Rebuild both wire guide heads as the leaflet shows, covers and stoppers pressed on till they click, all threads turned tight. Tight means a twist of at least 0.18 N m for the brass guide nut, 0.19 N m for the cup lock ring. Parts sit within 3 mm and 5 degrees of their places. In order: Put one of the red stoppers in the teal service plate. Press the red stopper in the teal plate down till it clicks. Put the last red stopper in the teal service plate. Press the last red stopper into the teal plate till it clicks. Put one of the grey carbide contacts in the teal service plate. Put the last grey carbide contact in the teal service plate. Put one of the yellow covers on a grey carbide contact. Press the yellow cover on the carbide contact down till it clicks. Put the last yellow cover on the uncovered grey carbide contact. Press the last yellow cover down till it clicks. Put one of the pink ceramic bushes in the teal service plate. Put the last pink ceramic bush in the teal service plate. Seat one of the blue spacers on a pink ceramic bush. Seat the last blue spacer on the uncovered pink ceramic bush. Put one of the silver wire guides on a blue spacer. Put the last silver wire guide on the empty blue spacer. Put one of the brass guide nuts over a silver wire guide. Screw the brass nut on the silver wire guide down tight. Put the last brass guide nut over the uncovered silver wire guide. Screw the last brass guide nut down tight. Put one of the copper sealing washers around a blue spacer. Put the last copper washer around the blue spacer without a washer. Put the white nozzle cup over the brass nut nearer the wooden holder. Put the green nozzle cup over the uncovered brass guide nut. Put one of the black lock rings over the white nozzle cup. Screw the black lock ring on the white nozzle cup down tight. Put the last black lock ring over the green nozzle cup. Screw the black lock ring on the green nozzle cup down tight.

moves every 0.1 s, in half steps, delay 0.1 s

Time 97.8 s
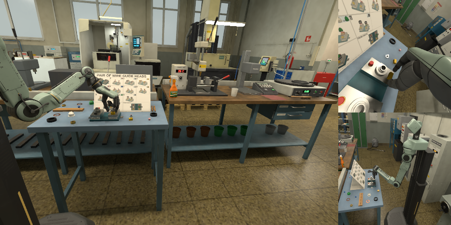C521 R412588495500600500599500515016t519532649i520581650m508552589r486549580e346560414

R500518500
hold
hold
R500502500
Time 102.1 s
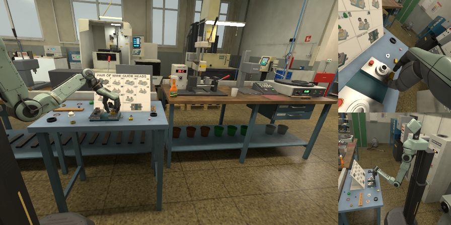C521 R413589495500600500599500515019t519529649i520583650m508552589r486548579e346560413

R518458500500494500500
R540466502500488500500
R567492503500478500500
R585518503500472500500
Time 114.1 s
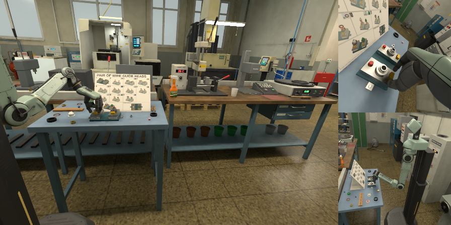C521 R385589490500600500599500513019t519530649i520583650m508552589r486548580e339562403

R474490497
R468498497
R478510498
R492520499
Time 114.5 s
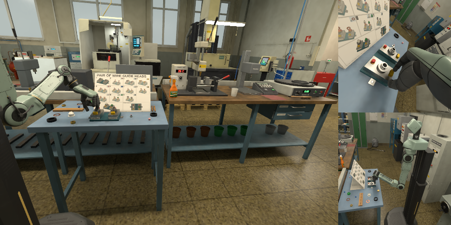C521 R380587490500600500599500514019t519530649i520583650m508552589r486548580e339562403

R500522500
R500526498
R498526498
R496524500
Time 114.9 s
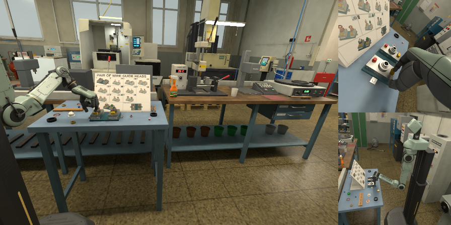C521 R380588490501600501599498514018t519530649i520582650m508552589r486548580e338562401

R496518500
R498508500
R500498500
R506490501
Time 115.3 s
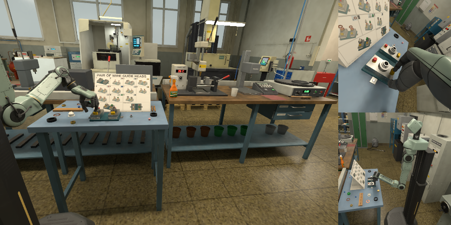C521 R379588490502600501599498514019t519530649i520583650m508552589r486548580e338562401

R520490502
R532496503t500502500i500498500
R528508503t500503499i500497499
R518518502t501507499i501493499m500500497r500500498
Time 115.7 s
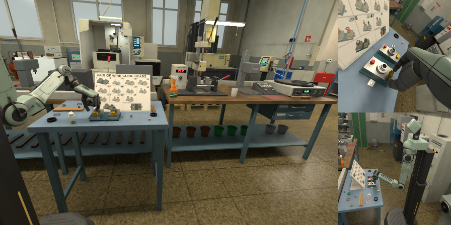C521 R383587490500600500599500514018t519530649i520583650m508552589r486548580e339562403

R508522501t500501500i500499500m499500500r500501500
R502518500t500502500i500497500m500500499r500500499
R500510498t500498501i500501501m500500502r500500501
hold
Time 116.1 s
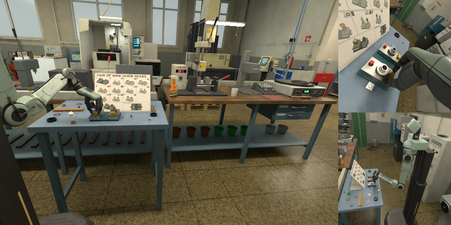C521 R386591491500600500599500514013t520534648i520579650m508552588r486549579e339562403

Ri500501500
Rt500502500i500497500
Rt500506500i501494500
Rt500506500
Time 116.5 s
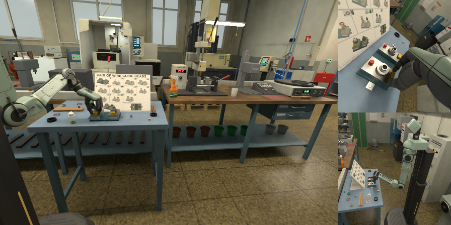C521 R386591490500600500599500514012t520534649i521578650m508552590r486548580e339562402

R498500500t500501500i500498500
Rt500504498i500495498m500500499r500500499
Rt500508497i501491497m500500496r500500496
hold
Rm500500496r500500496
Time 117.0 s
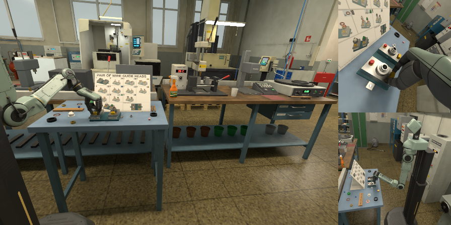C521 R386591490500600500599500514009t520536649i521576650m508552589r486549579e339562402

Rm500500496r500500497
Rm500500496r500500497
Rm500500496r500501497
hold
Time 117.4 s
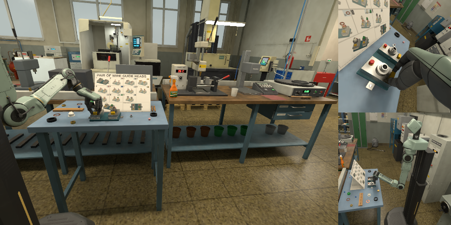C521 R386591490500600500599500514009t520537648i521576650m508553583r487549573e339562402

R500496500m500500496r500501497
R500494500
Rm500500497r500501497
Ri501491498m500501498
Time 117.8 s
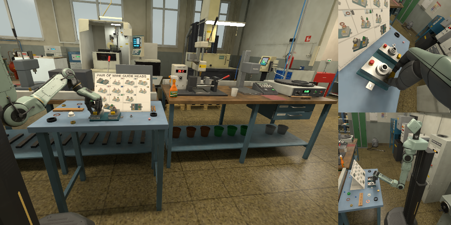C521 R386591490500600500599500514009t520536648i521576650m508553578r486550570e339562402

hold
Rm500501499r500501499
R500496500
hold
Rt501506499i501493498
R500496500t500502500i500498500
Rt500500499i500501500
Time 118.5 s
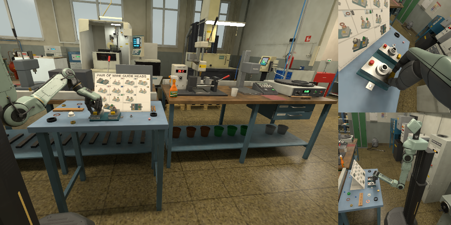C521 R386591491500600500599500514010t520536649i521576650m508554576r486551568e339562403

Rt500500499
Rt500499500i500501500
Ri500501500
Rt500497500i499503499
Rt500495500i499506499m500499503r500498504
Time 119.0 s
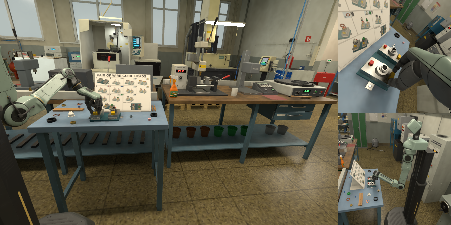C521 R386590491500600500599500514013t519534649i521578651m508554576r486551568e339562403

Ri499505500m500497505r500499506
Rt500498500m500498509r500499506
Rm500499508r500499507
Ri500499500m500500503r500499506
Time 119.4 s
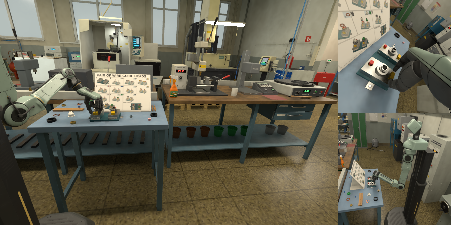C521 R386590491500600500599500514018t519530648i520584650m508551583r486550574e339562403

Rm500500503r500499505
hold
Rm499501504
R500498500m499501502
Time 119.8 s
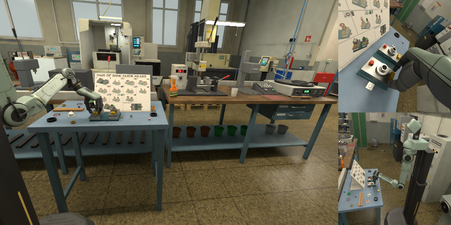C521 R386590491500600500599500514018t519530648i520583650m508551587r487549580e339562403

R500490500
R498480502m500501501
R489468509502502500500
R478460520504504500500
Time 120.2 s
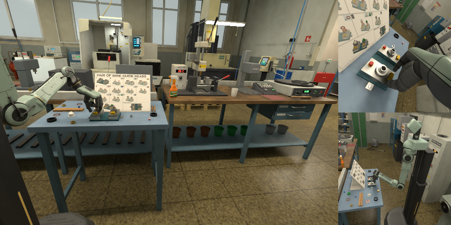C521 R385587491500600500599500514018t519530648i520583650m508552589r487549580e339562404

R458468541508506501500
R440484557512510503500
R430494566516512502500
R429500568516512502500
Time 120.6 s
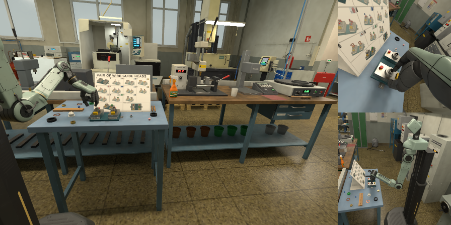C521 R375582501500600508600500508019t519530648i520583650m508552589r487549580e339561411

R427504568516512500500
R429506570516514500500
R431508572516512502500
R435506575516512502500
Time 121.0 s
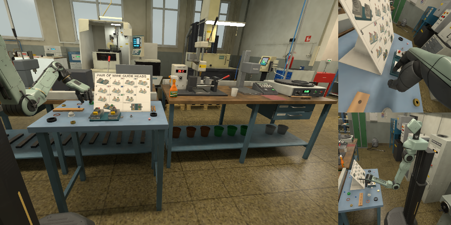C521 R359583517501598520600499497019t519530648i520583650m508552589r487549580e336559421

R442504580514512501500
R449502586514510501500
R457498591512508501500
R465496592510508499500
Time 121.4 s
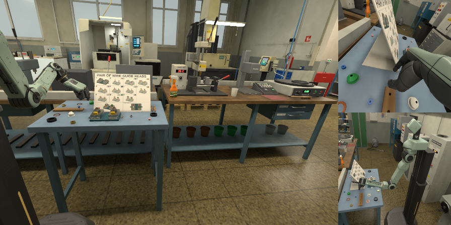C521 R348584533504596529599499489019t519530648i520583650m508552589r487549580e330555435

R474494595510508499500
R480492595510506501500
R487492584508506501500
R491492569506504499500
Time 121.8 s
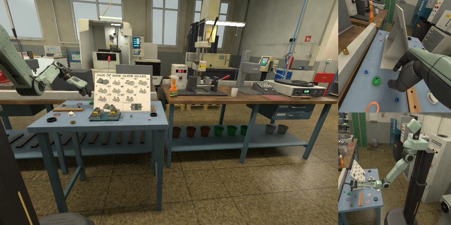C521 R341582557507593536598500482019t519530648i520583650m508552589r487549580e325544452

R493494547504502500500
R497496528
R501498512502500500500
hold
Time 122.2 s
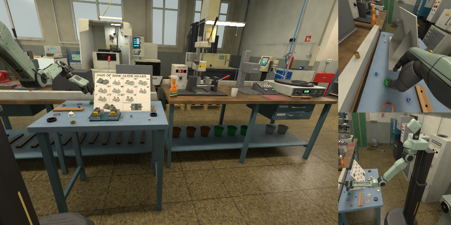C521 R340581567508592538598500480019t519530648i520583650m508552589r487549580e323536463

hold
hold
hold
R501500492500496500500
R502500480500492500500
